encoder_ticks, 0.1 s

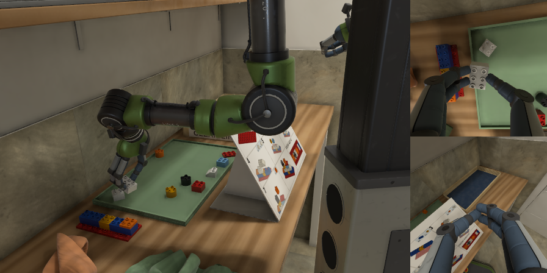R joints -2 -16 138 55 -80 67, 480 -87 371, 79 26 -56, 28 -96 -6, 0, tips 0 -4 145, 12 4 146, -12 5 146. L joints 70 -11 103 37 -91 66, 258 526 90, 9 27 -96, 78 -62 -11, 25, tips 0 21 144, 12 -21 147, -12 -22 146. Torso joints 832. Base. Camera -579 347 544, 93 -4 -38, -6 -100 -4
2028,1864,3618,2672,1140,2816,0,0,-4,145,12,4,146,-12,5,146,2849,1918,3222,2466,1017,2795,25,0,21,144,12,-21,147,-12,-22,146,832,0,0,2048

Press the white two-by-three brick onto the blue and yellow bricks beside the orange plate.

2027,1864,3619,2671,1141,2816,0,0,-3,144,12,4,146,-12,4,146,2963,1990,3150,2430,900,2890,10,0,-4,133,12,1,139,-12,-1,138,832,0,0,2048
